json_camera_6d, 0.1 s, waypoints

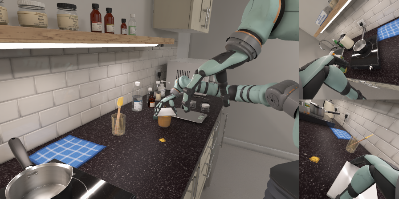R 90 81 1048, -3 100 -3, -99 -3 -16, 81, tips 13 -16 100, 19 93 103, 3 91 105. L 119 9 397, -5 95 30, 95 -5 31, 81, tips 13 10 103, 18 -89 104, 3 -90 105. Camera 468, 5 -95 -30
{"right": {"position": [0.090, 0.081, 1.048], "rotation": [0.159, -0.024, -0.987, -0.987, -0.034, -0.158], "gripper": 0.081, "thumb": [0.013, -0.016, 0.100], "index": [0.019, 0.093, 0.103], "middle": [0.003, 0.091, 0.105]}, "left": {"position": [0.119, 0.009, 0.397], "rotation": [-0.308, -0.298, 0.903, 0.950, -0.050, 0.308], "gripper": 0.081, "thumb": [0.013, 0.010, 0.103], "index": [0.018, -0.089, 0.104], "middle": [0.003, -0.090, 0.105]}}

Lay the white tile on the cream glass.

{"right": {"position": [0.090, 0.087, 1.049], "rotation": [0.155, -0.055, -0.986, -0.987, -0.038, -0.153], "gripper": 0.081, "thumb": [0.013, -0.004, 0.103], "index": [0.018, 0.076, 0.107], "middle": [0.004, 0.081, 0.106]}, "left": {"position": [0.120, 0.010, 0.397], "rotation": [-0.310, -0.298, 0.903, 0.950, -0.052, 0.309], "gripper": 0.081, "thumb": [0.013, 0.010, 0.103], "index": [0.018, -0.089, 0.104], "middle": [0.003, -0.090, 0.105]}}
